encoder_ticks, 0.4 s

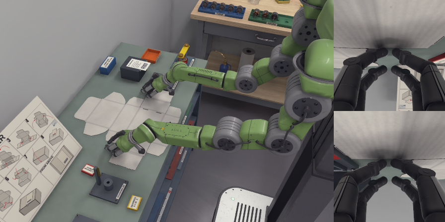R joints 1 15 14 59 14 -50 -78, 726 -207 876, 72 0 -70, 0 100 0, 5, tips 18 -11 146, 18 10 146, -18 11 147, -18 -11 147. L joints -1 6 49 24 9 -38 -79, 727 188 876, 72 -1 -70, 1 100 0, 6, tips 18 11 146, 18 -10 146, -18 -11 147, -18 11 147. Torso joints 801. Base. Camera 252 901 1921, 22 -68 -70, -95 -33 2
2061,2224,2211,2717,2208,1482,1157,5,18,-11,146,18,10,146,-18,11,147,-18,-11,147,2037,2111,2603,2320,2152,1620,1146,6,18,11,146,18,-10,146,-18,-11,147,-18,11,147,801,0,0,2048

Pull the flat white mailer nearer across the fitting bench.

2058,2046,2272,2876,2222,1421,1179,9,19,-12,147,18,12,147,-18,11,147,-18,-12,147,2039,1876,2746,2439,2166,1580,1152,8,18,11,147,18,-12,147,-18,-12,147,-18,11,147,801,0,0,2048
